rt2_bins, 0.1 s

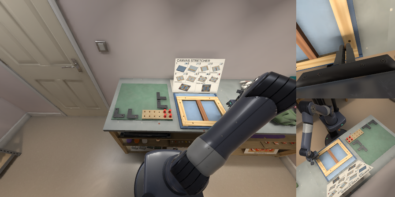R 413 -413 82, 0 1 -100, 1 -100 -1, 7. Base. Camera 19 153 682, 65 2 -76, 2 -100 0

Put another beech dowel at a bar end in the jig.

0 128 126 125 128 128 128 255 128 128 128
